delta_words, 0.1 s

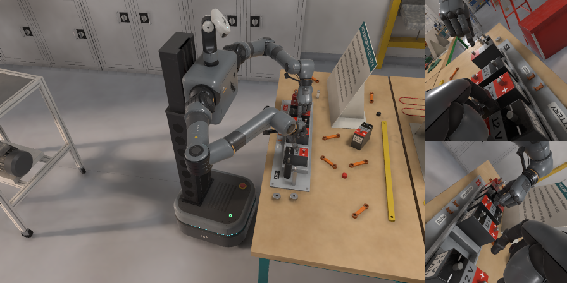R 292 1075 1116, 33 94 -8, 36 -5 93, 38, tips 17 9 123, 27 84 125, 6 44 74, -13 41 66. L 356 1135 1385, 2 100 1, 8 -1 100, 26, tips 16 -16 124, 26 -73 125, 6 -45 63, -14 -42 56. Base. Camera 1229, -5 68 73, 100 7 0

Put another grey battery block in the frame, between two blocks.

R up 6 near 5 cw 2 tipleft 1 close 1t500499500i500500500m500500499r500500500 L left 1 tipaway 0 close 15t504474494i498525492m500500500r500501500 B500500500
